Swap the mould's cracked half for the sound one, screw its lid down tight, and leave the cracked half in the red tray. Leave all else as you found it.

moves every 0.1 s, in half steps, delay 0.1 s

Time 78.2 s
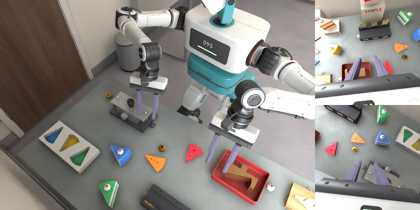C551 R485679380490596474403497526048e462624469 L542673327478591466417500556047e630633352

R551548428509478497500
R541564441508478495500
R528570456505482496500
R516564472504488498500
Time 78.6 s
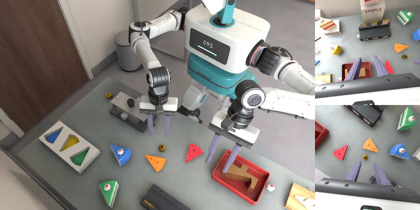C551 R496690365498598482400499509048e476631451 L542673327478591466417500556047e630633352

R506546483
R501528491
R499514497
R498506499498498499500
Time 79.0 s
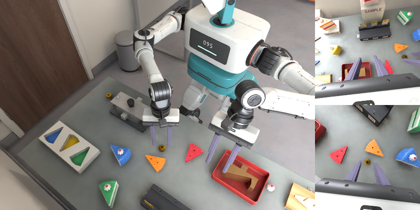C551 R498699362499599483400500505048e481637446 L542673327477591466417500556047e630633352

R498502499
R500500500500500500500
hold
hold
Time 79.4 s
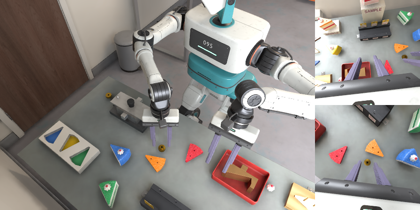C551 R498700362499598483400500504048e480637446 L542673327477591467417500556047e630633352

R500504500
R499510497
R499518497
R500524496
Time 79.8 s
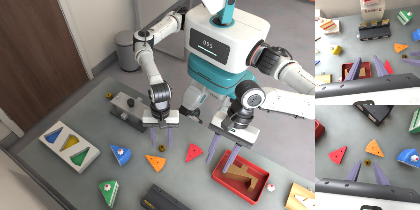C551 R497701361499598483400500504048e480638446 L542673327477591467417500556047e630633352

R500526496
R500522496
R499516497
R500510500
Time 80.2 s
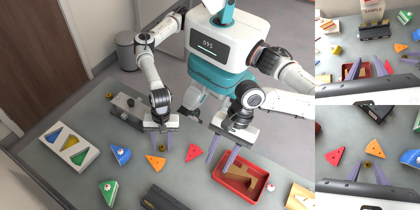C551 R498706360499598483400500504048e481640445 L542673327477591467417500556047e630633352

R500504500
hold
R500500500500500500460
R500500500500500500460
R500500500500500500460
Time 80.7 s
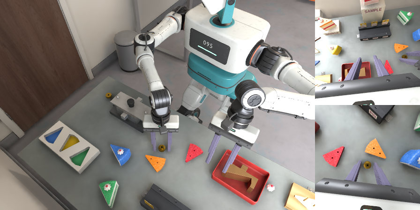C551 R498707360499598483400500504048e481641445 L542673327477591467417500556047e630633352

R500500500500500500460
R500500500500500500490
R500500500500500500490
R500500500500500500490
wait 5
R502492501 L494498506507502504500
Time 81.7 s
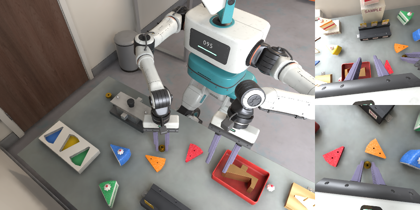C551 R498707360499598483400500504028e481641445 L542673327477591467417500556047e630633352

R501484503 L487498513515506510500
R498470506497498498500 L476498523528510516500
R498458511493494493500 L464496534540514523500
R496450514484486485500 L455492545549518531500e513516501
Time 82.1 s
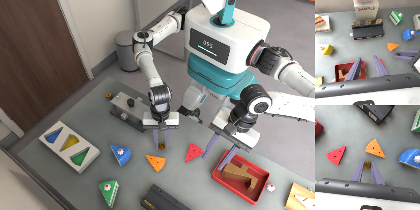C551 R498702361501598481400501503028e479639447 L538673331467593483421483559047e630634352

R494446517475476477500 L451488550554520537500
R490442520463468469500 L449482550555520540500
R489440521453464465500 L449480550556520543500
R487438525446464465500 L450478549556520543500
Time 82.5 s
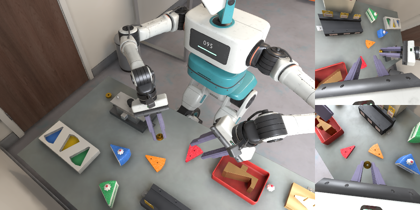C551 R496690365524589461404518481028e464640461 L527669342443578526441439553047e632639352

R488436526442466468500 L451476547555518545500
R491434521438470470500 L452474545553516546500
R495432516437472472500 L456472543553516546500
R502428508434476474500 L457472541552514545500
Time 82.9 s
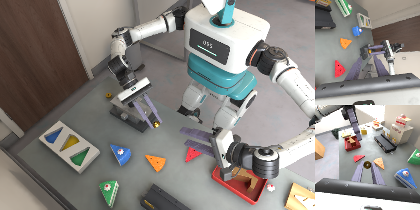C551 R493675371555555438418523448028e451657483 L516664352428537559474407527047e629649350

R507428504432482476500 L458474540548512543500e468552498
R509434501438488479500 L459476538538508537500e467546500
R510444499447492483500 L459478538528504527500
R507460500463496488500 L463484538516504515500
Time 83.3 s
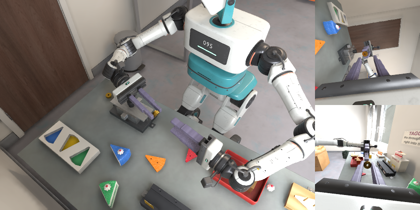C551 R494660372569511429428507431028e453676490 L507659360429494570505400496047e622660349

R504476500477498492500 L469490533507502507500
R503488499488500497500 L478494524
R503498499496500500500 L486496515
L493498507
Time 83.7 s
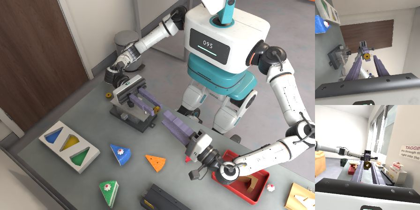C551 R495655372570496429429500430028e457684489 L501657366430486570510401490047e617665349

R500500500 L498498503
L499500502
L500500500
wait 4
L500502500
hold
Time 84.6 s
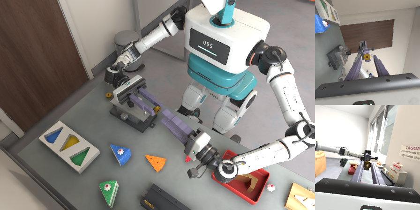C551 R495655372570497429429500430028e457684489 L500657367430486570510401490047e616665349

hold
hold
L496500502
L492500505
L488500511
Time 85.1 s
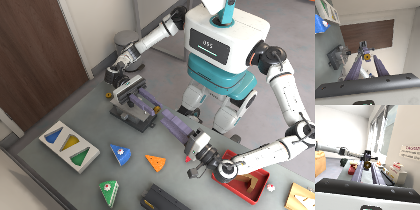C551 R495655372570497429429500430028e457684489 L500657367430486570510401490047e616665349

L485498516
L482498517
L481498519
L485498516
